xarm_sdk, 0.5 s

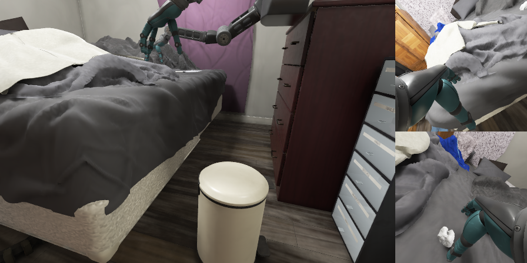R 768 -183 756, 8 1 -100, 99 9 8, 96, tips 15 -11 123, 21 104 125, 4 105 125, -12 105 122. L 373 455 791, 0 0 -100, -100 0 0, 96, tips 15 12 123, 21 -106 124, 4 -106 125, -13 -107 122. Base. Camera 58 1081 763, 27 -90 -35, -95 -30 2
right.set_servo_cartesian([768.4, -183.1, 755.7, 175.6, 0.0, 95.1])
right.set_gripper_position(850)
right.move_thumb(15.0, -10.9, 123.4)
right.move_index(21.0, 104.3, 124.7)
right.move_middle(4.0, 105.2, 125.3)
right.move_ring(-12.5, 105.4, 121.7)
left.set_servo_cartesian([372.5, 455.3, 790.6, -180.0, 0.0, -90.0])
left.set_gripper_position(850)
left.move_thumb(15.0, 12.0, 123.1)
left.move_index(21.1, -105.7, 124.2)
left.move_middle(4.0, -106.2, 125.3)
left.move_ring(-12.6, -106.9, 121.5)
base.move(0.0, 0.0, 0.0)

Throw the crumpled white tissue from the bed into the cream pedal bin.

right.set_servo_cartesian([772.3, -179.1, 684.0, 175.5, 0.5, 95.1])
right.set_gripper_position(481)
right.move_thumb(15.1, 14.8, 124.4)
right.move_index(21.0, 79.9, 125.6)
right.move_middle(4.0, 81.1, 125.3)
right.move_ring(-12.5, 81.3, 121.7)
left.set_servo_cartesian([372.3, 455.4, 790.6, -180.0, 0.0, -90.0])
